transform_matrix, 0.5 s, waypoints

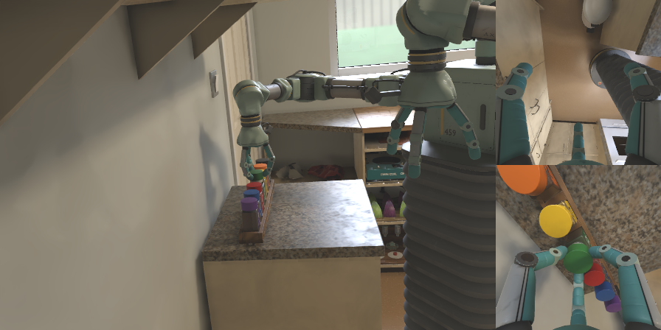R 474 -449 128, 0 1 -100, 8 100 1, 38, tips 0 -27 146, 22 13 146, -24 14 146. L 483 223 317, 0 0 -100, 0 -100 0, 142, tips 0 82 147, 71 -41 147, -71 -41 147. Base. Camera 1115 804 568, -42 -86 -28, -88 46 -10
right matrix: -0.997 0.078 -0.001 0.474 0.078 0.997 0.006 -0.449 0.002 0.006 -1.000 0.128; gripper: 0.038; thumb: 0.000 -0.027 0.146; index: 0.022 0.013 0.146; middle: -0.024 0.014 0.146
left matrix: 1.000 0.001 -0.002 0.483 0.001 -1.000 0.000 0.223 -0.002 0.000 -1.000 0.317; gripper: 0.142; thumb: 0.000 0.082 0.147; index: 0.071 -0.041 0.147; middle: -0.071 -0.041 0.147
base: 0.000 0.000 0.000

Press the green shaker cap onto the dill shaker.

right matrix: -0.997 0.079 -0.001 0.473 0.079 0.997 0.006 -0.449 0.001 0.006 -1.000 0.113; gripper: 0.023; thumb: 0.000 -0.002 0.134; index: -0.008 -0.005 0.127; middle: 0.007 -0.005 0.126
left matrix: 1.000 0.001 -0.003 0.483 0.001 -1.000 0.000 0.223 -0.003 0.000 -1.000 0.317
